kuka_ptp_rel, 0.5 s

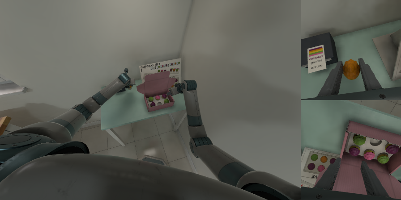R joints 25 0 -17 96 15 -88 -13, 691 -50 169, 45 29 -85, -57 82 -2, 53. L joints 33 32 -39 89 17 -76 -127, 735 344 131, 54 19 -82, 34 -94 0, 41. Torso joints 930. Base. Head 11 54. Camera 126 17 825, 57 11 -82, 20 -98 0

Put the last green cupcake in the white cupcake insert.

R: PTP_REL {A1 20.11, A2 2.91, A3 -1.88, A4 -28.43, A5 17.27, A6 -1.11, A7 -27.97}
L: PTP_REL {A1 -5.44, A2 -2.97, A3 -3.21, A4 15.82, A5 -7.47, A6 -12.69, A7 8.36}
L: GRIP(40.5)
